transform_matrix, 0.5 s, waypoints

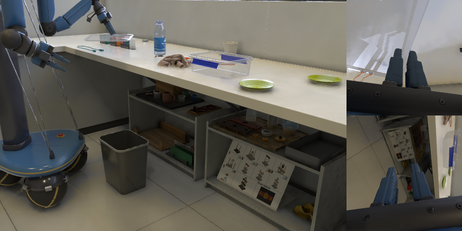R 357 -389 821, 71 46 -53, 44 29 85, 26. L 400 352 884, 47 1 -88, 0 100 0, 12. Base. Camera 880 -1770 1091, -5 94 -33, 100 5 0
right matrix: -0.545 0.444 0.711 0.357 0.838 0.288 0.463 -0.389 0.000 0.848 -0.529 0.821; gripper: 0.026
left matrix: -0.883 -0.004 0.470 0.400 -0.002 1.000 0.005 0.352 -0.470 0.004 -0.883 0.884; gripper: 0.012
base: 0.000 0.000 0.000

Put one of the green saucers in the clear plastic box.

right matrix: -0.546 0.444 0.710 0.357 0.838 0.288 0.464 -0.389 0.001 0.848 -0.529 0.821
left matrix: -0.882 -0.004 0.470 0.400 -0.003 1.000 0.004 0.352 -0.470 0.002 -0.882 0.884; gripper: 0.000
base: 0.016 -0.105 0.084
